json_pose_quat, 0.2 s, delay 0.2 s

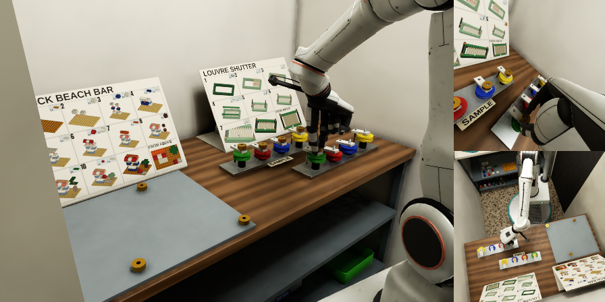R 581 -207 913, 0 -1 -100, 37 -93 1, 10, tips 20 43 177, 23 86 178, 10 63 99, -14 59 88, -31 58 80. Base. Camera -155 471 1330, 81 -41 -41, -45 -89 -1
{"arm": {"position": [0.581, -0.207, 0.913], "rotation": [0.006, 0.982, 0.186, 0.000], "gripper": 0.010, "thumb": [0.020, 0.043, 0.177], "index": [0.023, 0.086, 0.178], "middle": [0.010, 0.063, 0.099], "ring": [-0.014, 0.059, 0.088], "little": [-0.031, 0.058, 0.080]}, "base": [0.000, 0.000, 0.000]}

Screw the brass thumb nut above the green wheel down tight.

{"arm": {"position": [0.582, -0.207, 0.913], "gripper": 0.017, "thumb": [0.018, 0.039, 0.177], "index": [0.026, 0.090, 0.178], "middle": [0.009, 0.063, 0.098], "ring": [-0.014, 0.059, 0.087]}}
